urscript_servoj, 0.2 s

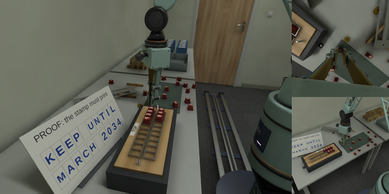R joints -3 32 126 0 23 -27, 629 35 41, 0 0 -100, 51 -86 0, 18. Torso joints 37. Base. Camera 511 770 413, 18 -88 -43, -98 -22 3
servoj([-0.0578, 0.5511, 2.1953, -0.0006, 0.3975, -0.4746])
rq_move(229)
set_torso([0.037])
set_base([0.000, 0.000, 0.0000])

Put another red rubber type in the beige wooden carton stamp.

servoj([-0.0578, 0.5319, 2.1904, -0.0005, 0.4214, -0.4704])
rq_move(242)
